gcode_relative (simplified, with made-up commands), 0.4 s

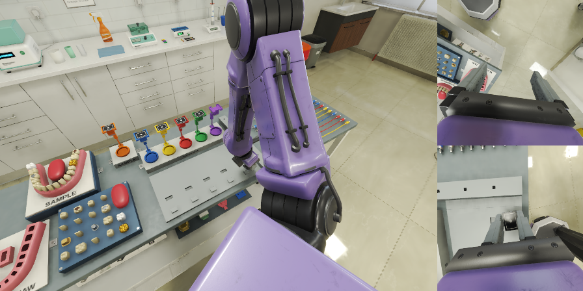R 261 -482 52, -11 -39 -91, -97 26 0, 30. L 380 447 342, 0 0 -100, 0 100 0, 94. Base. Head -53 48. Camera 98 -63 649, 40 -53 -75, -80 -61 0

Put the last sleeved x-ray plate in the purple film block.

T1 G91 G1 X65.6 Y-18.0 Z55.8 A2.7 B1.3 C-2.7 S28.5
